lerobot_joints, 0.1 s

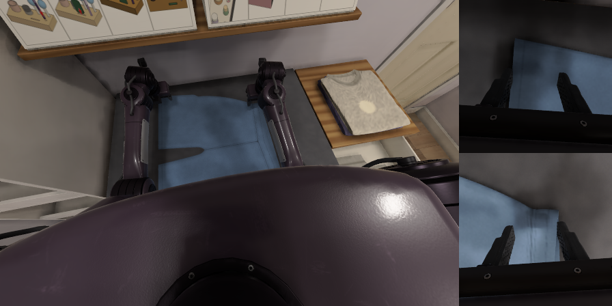R joints 12 2 -4 99 16 -94 -11, 559 -225 209, 29 0 -96, -1 -100 0, 55. L joints 26 1 -7 78 -7 -80 13, 663 179 207, 42 0 -91, -1 -100 0, 58. Torso joints 731. Base. Camera 114 -12 775, 38 -8 -92, -20 -98 0
{"right_j1.pos": 12.2, "right_j2.pos": 1.7, "right_j3.pos": -4.4, "right_j4.pos": 99.1, "right_j5.pos": 15.9, "right_j6.pos": -94.3, "right_j7.pos": -10.8, "right_grip.pos": 50, "left_j1.pos": 26.4, "left_j2.pos": 0.9, "left_j3.pos": -6.6, "left_j4.pos": 78.3, "left_j5.pos": -6.9, "left_j6.pos": -79.6, "left_j7.pos": 12.8, "left_grip.pos": 53, "t1.pos": 730.9, "forward.pos": 0.0, "left.pos": 0.0, "turn_left.pos": 0.0}

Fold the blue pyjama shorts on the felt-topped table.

{"right_j1.pos": 13.7, "right_j2.pos": 1.6, "right_j3.pos": -4.4, "right_j4.pos": 96.9, "right_j5.pos": 15.7, "right_j6.pos": -94.5, "right_j7.pos": -10.7, "right_grip.pos": 50, "left_j1.pos": 29.5, "left_j2.pos": 0.6, "left_j3.pos": -6.9, "left_j4.pos": 73.7, "left_j5.pos": -6.7, "left_j6.pos": -78.7, "left_j7.pos": 12.7, "left_grip.pos": 51, "t1.pos": 731.0, "forward.pos": 0.0, "left.pos": 0.1, "turn_left.pos": 0.0}
